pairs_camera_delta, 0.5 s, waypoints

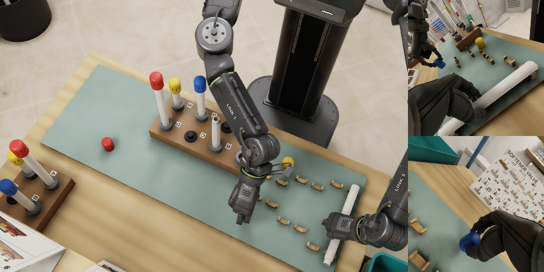R 110 195 1119, 2 46 89, -39 82 -41, 23, tips 12 21 104, 21 56 105, 6 57 105, -8 34 50, -18 33 45. L 351 239 1127, 21 43 88, 88 32 -36, 16, tips 13 -24 105, 20 -52 106, 5 -53 105, -8 -33 49, -17 -33 45. Base. Camera 1155, -3 -46 -89

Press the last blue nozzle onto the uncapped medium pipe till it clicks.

R: position x=-34 y=-112 z=-55 rotation rx=-0.5 ry=-4.8 rz=-9.5 grip=-15 thumb thumb_x=+3 thumb_y=+24 thumb_z=-8 index index_x=-2 index_y=-13 index_z=-4 middle middle_x=-1 middle_y=-11 middle_z=-4 ring ring_x=-1 ring_y=+2 ring_z=-3 little little_x=+0 little_y=+1 little_z=-2 | L: position x=+0 y=+0 z=+0 grip=-14 thumb thumb_x=+1 thumb_y=-17 thumb_z=-5 index index_x=-1 index_y=+9 index_z=-3 middle middle_x=+0 middle_y=+6 middle_z=-2 ring ring_x=-1 ring_y=-2 ring_z=-2 little little_x=+0 little_y=-2 little_z=-2 | base forward=+0 left=+0 turn_left=+0.0
